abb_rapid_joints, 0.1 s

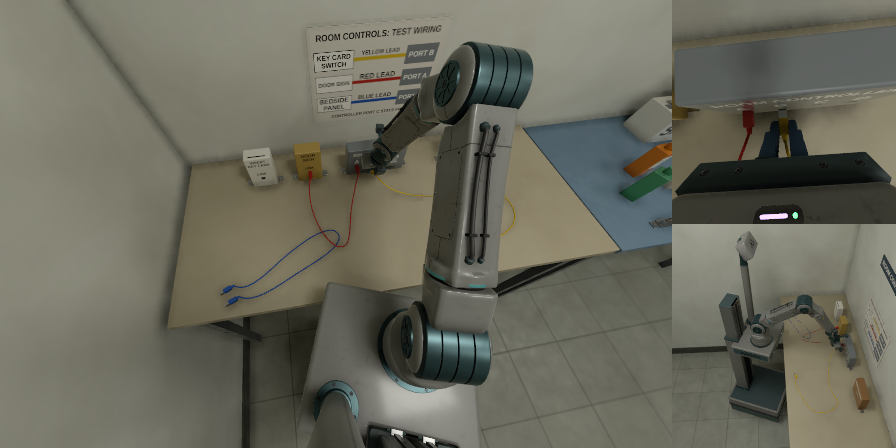R joints -5 46 12 106 -49 6 39, 634 154 873, 40 15 -90, 35 -94 0, 13. Torso joints 571. Base. Head 11 60. Camera -11 163 1566, 49 10 -87, 19 -98 0
MoveAbsJ [-4.9,45.8,11.8,105.7,-49.2,6.0,39.1], vmax, fine, tool0;
g_MoveTo 12.7;
Set_torso [571.3];
Set_base [0.0,0.0,0.0];
Set_head [11.0,60.0];

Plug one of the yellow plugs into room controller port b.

MoveAbsJ [-4.3,46.5,12.9,104.4,-49.1,7.1,38.6], vmax, fine, tool0;
g_MoveTo 6.1;
Set_base [0.1,0.0,0.0];
